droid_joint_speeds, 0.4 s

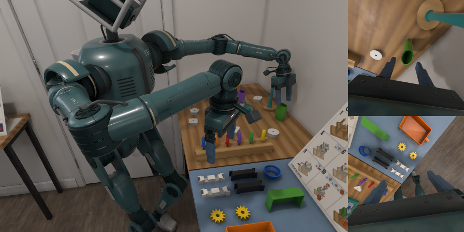R joints 96 23 -85 88 -85 97 -115, 484 -68 250, 0 0 -100, 0 -100 0, 110. L joints 74 68 -80 61 -85 72 -37, 517 545 111, 21 -11 -97, 46 89 0, 53. Torso joints 410. Base. Camera 686 -516 660, -53 66 -53, 80 59 -7

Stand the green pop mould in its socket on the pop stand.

[0.00, 0.00, 0.00, 0.00, 0.00, 0.00, 0.00, 0.00, -0.03, -0.02, 0.00, -0.03, 0.01, -0.03, -0.03, 0.51, 0.000, 0.000, 0.000, 0.000]
